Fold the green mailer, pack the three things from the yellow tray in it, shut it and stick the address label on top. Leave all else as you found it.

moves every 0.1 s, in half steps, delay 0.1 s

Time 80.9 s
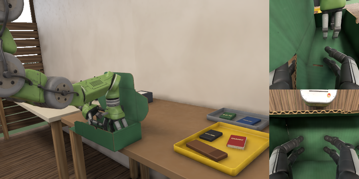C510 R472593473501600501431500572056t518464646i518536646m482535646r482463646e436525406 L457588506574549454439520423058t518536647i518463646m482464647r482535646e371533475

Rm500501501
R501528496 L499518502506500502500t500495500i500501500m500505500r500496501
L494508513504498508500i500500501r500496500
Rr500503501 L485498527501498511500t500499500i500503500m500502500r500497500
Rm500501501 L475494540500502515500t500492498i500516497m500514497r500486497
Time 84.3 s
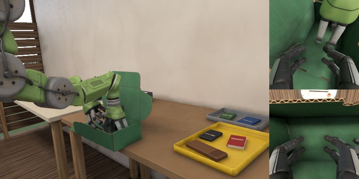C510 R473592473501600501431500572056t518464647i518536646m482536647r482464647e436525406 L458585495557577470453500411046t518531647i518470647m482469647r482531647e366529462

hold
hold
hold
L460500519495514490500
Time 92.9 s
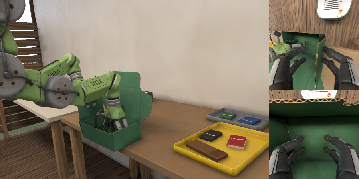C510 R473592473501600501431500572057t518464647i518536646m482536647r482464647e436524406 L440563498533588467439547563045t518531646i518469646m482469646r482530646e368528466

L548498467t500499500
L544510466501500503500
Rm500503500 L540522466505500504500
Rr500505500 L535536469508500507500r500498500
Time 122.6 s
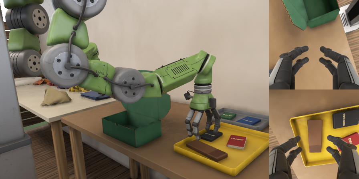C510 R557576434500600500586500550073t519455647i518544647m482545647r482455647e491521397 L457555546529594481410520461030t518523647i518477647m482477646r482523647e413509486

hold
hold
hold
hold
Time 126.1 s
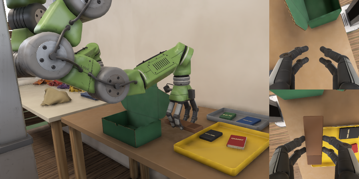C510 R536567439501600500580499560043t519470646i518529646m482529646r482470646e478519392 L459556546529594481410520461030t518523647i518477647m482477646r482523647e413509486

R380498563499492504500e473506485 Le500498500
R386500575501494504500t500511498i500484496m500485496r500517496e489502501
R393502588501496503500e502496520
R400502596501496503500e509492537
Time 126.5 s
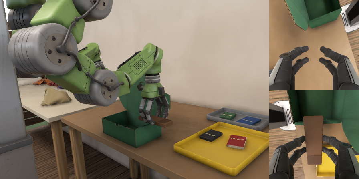C510 R512567453501600500577499564042t519471646i518529646m482529646r482471646e471520389 L459555546529594481410520461030t518523647i518477647m482477646r482523647e413509487

R404502600t500509497i500485496m500486496r500515496e510492554
R409502601501498503500t500508498i500487497m500488497r500513497e507492565
R423506604t500507498i500489497m500489497r500512497e506490575
R442510597503498503500e504488579
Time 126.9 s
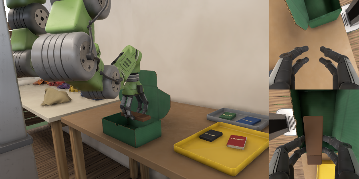C510 R493568474501600499575500566042t519471646i518529646m482529646r482471646e473518399 L459556546529594481410520461030t518523647i518477647m482477646r482523647e413508486

R466506561
R486502523t500509498i500486497m500487497r500514497
Rt500510497i500484496m500485496r500516496
Rm500484496
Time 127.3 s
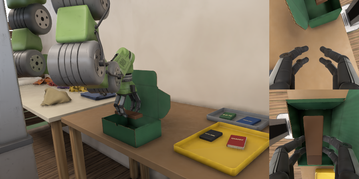C510 R487569485500600500575500566043t519471646i518529646m482529646r482471646e473516410 L459556546529594481410520461030t518523647i518477647m482477646r482523647e413509486

hold
R501498498m500485496
R503498499
hold
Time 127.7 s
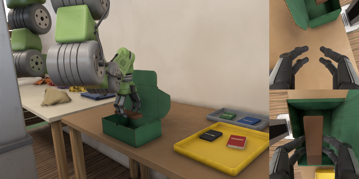C510 R487569485500600500575500566042t519471646i518529646m482529646r482471646e473517410 L459555546529594481410520461030t518523647i518477647m482477646r482523647e413508486

hold
hold
R504540499
R510580503
R508596502
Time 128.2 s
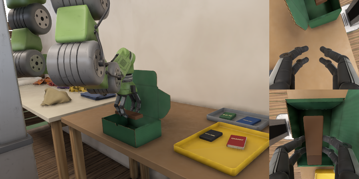C510 R488572485499600500575500566042t519471646i518529646m482529646r482471646e473518410 L459555546529594481410520461030t518523647i518477647m482477646r482523647e413508486

R504586501
R501566498
R501540496
R499518497
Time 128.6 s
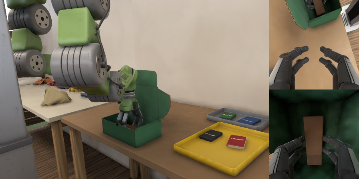C510 R489590486499600499575501566042t519471646i518529646m482529646r482471646e474524411 L459556546529594481410520461030t518523647i518477647m482477646r482523647e413509486

R499506496
hold
hold
Rt500507498i500489497m500489497r500511497
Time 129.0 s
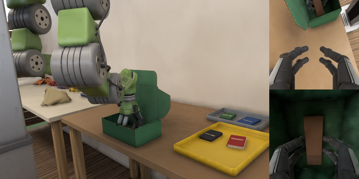C510 R489592486499600500575500566042t519471646i518529646m482529646r482471646e474525410 L459556546529594481410520461030t518523647i518477647m482477646r482523647e413508486

Rt500502499i500496499m500496499r500504499
Rt500499500i500501500m500501500r500499500
Rt500499500i500501500m500501500r500499500
Rt500499500i500501500m500501500r500499500
Rt500499500i500501500m500501500r500499500
Rt500495500i500505500m500505500r500495500
Rt500488500i500512500m500512500r500488500
Rt500487500i500513500m500513500r500487500
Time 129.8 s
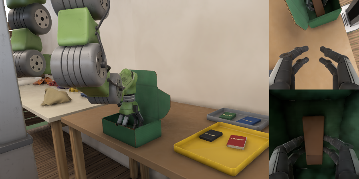C510 R489592486499600500575500566052t519466646i518534646m482534646r482466646e474525410 L459556546529594481410520461030t518523647i518477647m482477646r482523647e413508486

Rt500493500i500508500m500508500r500492500
Rr500498500
Rt500501501
R501490498m500500501
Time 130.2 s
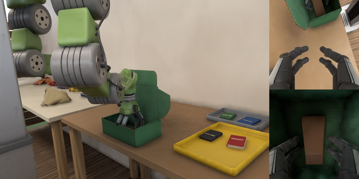C510 R489592486499600500575500566074t519455646i518545646m482545646r482455646e474525410 L459556546529594481410520461030t518523647i518477647m482477646r482523647e413508486

R499444497
R497396495
R491380481
R491392462498502499500
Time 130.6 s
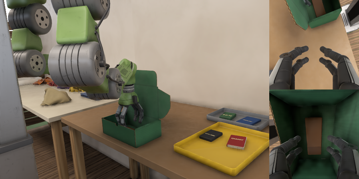C510 R489578486500600501575499566073t519456647i518545646m482545647r482455646e473521409 L459556546529594481410520461030t518523647i518477647m482477646r482523647e413508486

R524432432498508499500e497480455
R562474410497512501500
R585496397497514501500
R591500397498516499500
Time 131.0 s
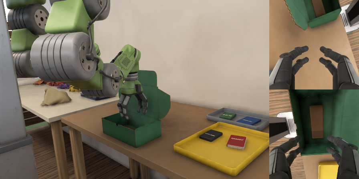C510 R496566471500600501579500562073t519456647i518545646m482545647r482455646e473517400 L458555546529594481410520461030t518523647i518477647m482477646r482523647e413509486

R593502399498518499500
R594502402498520499500
R599500412496528499500
R609500421496536499500
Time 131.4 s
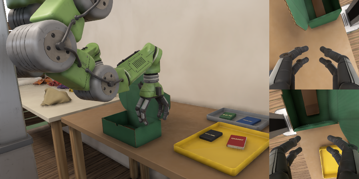C510 R515567451499600501587500550073t519456647i518545646m482545647r482455646e471517389 L459555546529594481410520461030t518523647i518477647m482477646r482523647e413509487

R619500437498544499500
R624504451499550497500
R629508471499554497500
R631514489499556497500
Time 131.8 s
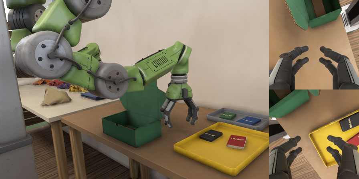C510 R540567439499600501598501519073t519456647i518545646m482545647r482455646e478516392 L459556546529594481410520461030t518523647i518477647m482477646r482523647e413509487

R632518506499554497500
R631522518499554496500
R628522526499554496500
R626524525499552496500
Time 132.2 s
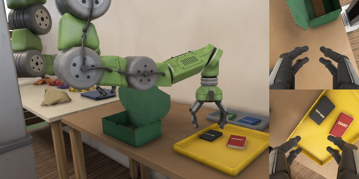C510 R568572441498600500598502480073t519456647i518545646m482545647r482455646e499513402 L459556546529594481410520461030t518523647i518477647m482477646r482523647e413509486

R622522526501550496500
R614520523502546494500
R579512516502532494500
R534502506
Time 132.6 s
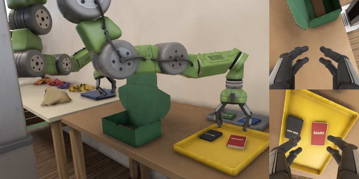C510 R592577447498600500586501449073t519456647i518545646m482545647r482455646e522505412 L459556546529594481410520461030t518523647i518477647m482477646r482523647e413509486

R506498500501504496500
hold
hold
hold
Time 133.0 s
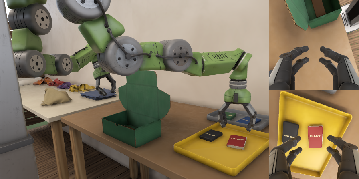C510 R594577447499600500584501446073t519456647i518545646m482545647r482455646e526503413 L459555546529594481410520461030t518523647i518477647m482477646r482523647e413509486

hold
R498500499
hold
R496498499
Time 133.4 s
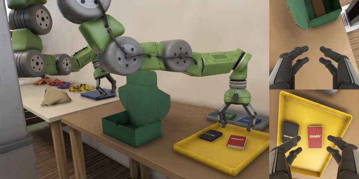C510 R595577447500600500584500446073t519456647i518545646m482545647r482455646e526503413 L459556546529594481410520461030t518523647i518477647m482477646r482523647e413509486

hold
hold
hold
R497536489500502500500
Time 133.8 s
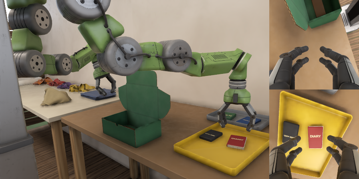C510 R594577447500600500584500446073t519456647i518545646m482545647r482455646e526504413 L459555546529594481410520461030t518523647i518477647m482477646r482523647e413509486

R498572480
R497576482
R499556491
R497530497
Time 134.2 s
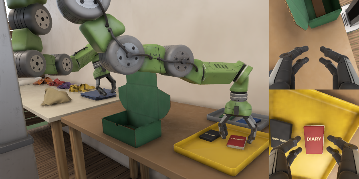C510 R594590445499600500583501445073t519456647i518545646m482545647r482455646e527507412 L459555546529594481410520461030t518523647i518477647m482477646r482523647e413509486

hold
hold
hold
hold
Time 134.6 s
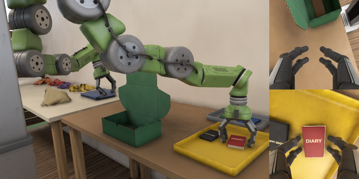C510 R594592444500600500583500445073t519456647i518545646m482545647r482455646e527509413 L459555546529594481410520461030t518523647i518477647m482477646r482523647e413509486

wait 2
R497500497
Rm500499500
hold
Rm500499499
hold
Rt500505500i500494501m500495500r500506501
R498498499t500511500i500488501m500489501r500512501
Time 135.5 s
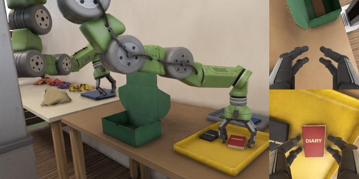C510 R594592444500600500583500445073t519456647i518545646m482544646r482456646e527509412 L459555546529594481410520461030t518523647i518477647m482477646r482523647e413509486

Rt500512499i500488500m500488500r500512500
Rt500502500i500497500m500498500r500502500
Rt500508498i500487497m500487497r500513497
Rt500521494i500470491m500469491r500530491
Rt500532489i500456483m500456483r500544482
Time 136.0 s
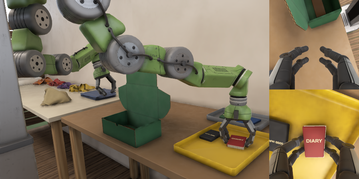C510 R594592444500600500583500445055t519465646i518536646m482536646r482464646e527509412 L459555546529594481410520461030t518523647i518477647m482477646r482523647e413509486

hold
Rm500457483
hold
Ri500457484
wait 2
R494456498e487510494
R484418497500496500500e472512489
R447412489500480500500
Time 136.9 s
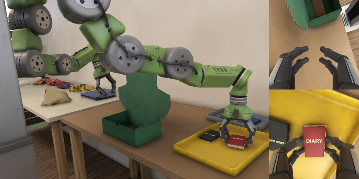C510 R594590444500600500583500445053t519466646i518535646m482535646r482466646e525510412 L459556546529594481410520461030t518523647i518477647m482477646r482523647e413509486

R405430483500462500500
R377450478499450502500
R369460477499446502500
R364468478499444504500
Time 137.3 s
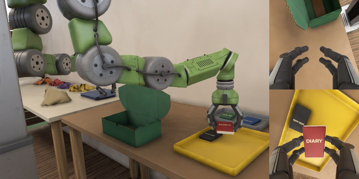C510 R577574442501600501594499466053t519466646i518535646m482535646r482466646e508515405 L459555546529594481410520461030t518523647i518477647m482477646r482523647e413508486

R364472480499444504500
R363476490499444504500
R363480503499442504500
R365486522499442504500
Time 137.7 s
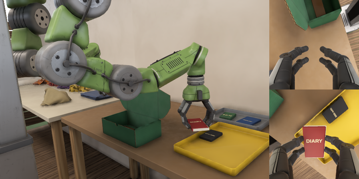C510 R549568438501600501600499505053t519466646i518535646m482535646r482466646e484518396 L459555546529594481410520461030t518523647i518477647m482477646r482523647e413508486

R368492540499444504500e446502470
R374498559499450504500e467502483
R384502575499460502500e486498498
R393502588499470502500e501494517
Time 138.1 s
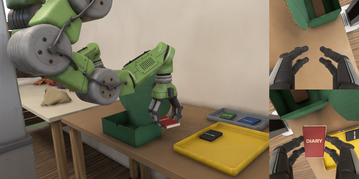C510 R522567446501600500590499543053t519466646i518535646m482535646r482466646e472519389 L459556546529594481410520461030t518523647i518477647m482477646r482523647e413509487

R398500598501478503500e509494538
R403500601501482503500e510494554
R407502603501482503500e509494566
R421506605501484503500e506498580 Le500498500
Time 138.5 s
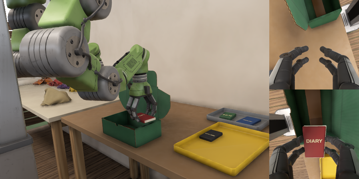C510 R501567466501600499581499559053t519466646i518535646m482535646r482466646e472518395 L459556546529594481410520461030t518523647i518477647m482477646r482523647e413509486

R441508599503488503500
R467504565503492503500
hold
hold
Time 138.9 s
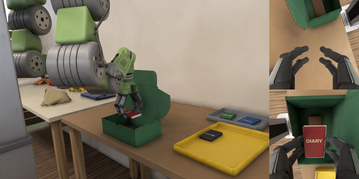C510 R488569485500600499575501566053t519466646i518535646m482535646r482466646e473517410 L459556546529594481410520461030t518523647i518477647m482477646r482523647e413508486

hold
hold
hold
R500500500
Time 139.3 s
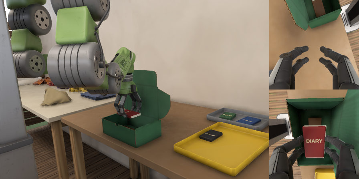C510 R488569485500600500575500566053t519466646i518535646m482535646r482466646e473517410 L459555546529594481410520461030t518523647i518477647m482477646r482523647e413508486

hold
hold
R501498496
hold
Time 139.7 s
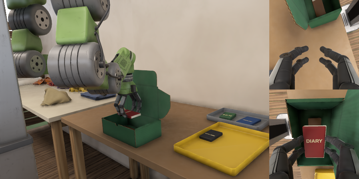C510 R488569486499600500575500566053t519466646i518535646m482535646r482466646e473517410 L459556546529594481410520461030t518523647i518477647m482477646r482523647e413508486

hold
R503536499
R504572501
R504582501
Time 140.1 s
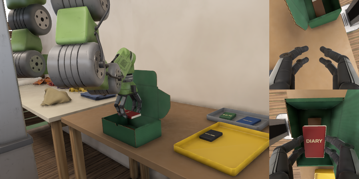C510 R488572485500600500575500566053t519466646i518535646m482535646r482466646e474518410 L459555546529594481410520461030t518523647i518477647m482477646r482523647e413508486

R503570499
R501552498
R499534497503500499500
R499514497
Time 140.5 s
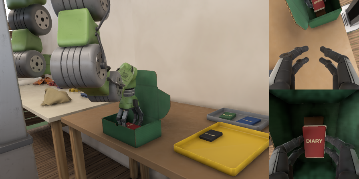C510 R489587486499600499575501566053t519466646i518535646m482535646r482466646e474524410 L459556546529594481410520461030t518523647i518477647m482477646r482523647e413508486

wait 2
R501500498t499523494i500466490m500466489r500533490
Rt500508498i500488498m500488498r500512498
Rt500499500i500501500m500501500r500499500
Ri500501500m500501500r500499500
Rt500499500i500501500m500501500r500499500
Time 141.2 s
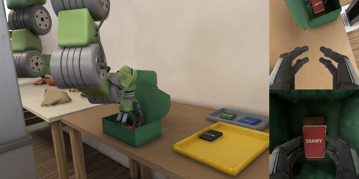C510 R489589486500600500575500566057t519464646i518537646m482537646r482464646e474525410 L459556546529594481410520461030t518523647i518477647m482477646r482523647e413508486

Rt500498500i500501500m500501500r500499500
Rt500494500i500505500m500505500r500495500
Rt500490500i500511500m500511500r500489500
Ri500508501m500508501r500491501
Ri500504500
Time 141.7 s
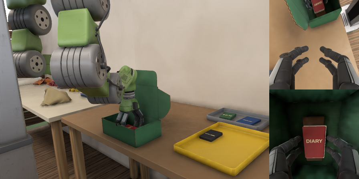C510 R489589486500600500575500566073t519456646i518545646m482544646r482456646e474525410 L459556546529594481410520461030t518523647i518477647m482477646r482523647e413508486

Rr500499500
Rt500500501
R499490497
R499442496
R499392489
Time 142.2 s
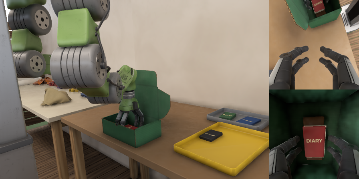C510 R489587486500600500575500566077t519454647i518547646m482547647r482454646e474525410 L459556546529594481410520461030t518523647i518477647m482477646r482523647e413508486

R503390463500492500500
R515418433498484499500
R545456409497474501500
R576484398497466501500
